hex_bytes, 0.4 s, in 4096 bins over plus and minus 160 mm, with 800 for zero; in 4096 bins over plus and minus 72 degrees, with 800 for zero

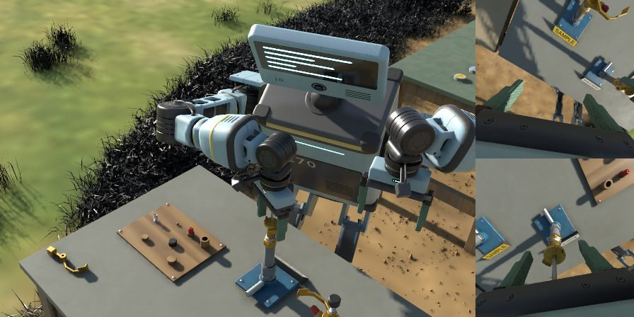R 94 881 968, -1 100 -1, -43 1 90, 84. L 328 749 853, 0 100 0, -90 0 43, 110. Base. Camera 1914, 1 58 81, 100 -2 0

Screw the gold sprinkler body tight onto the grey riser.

7FF7FC8048088062CB3D1800800800800800800000800800800
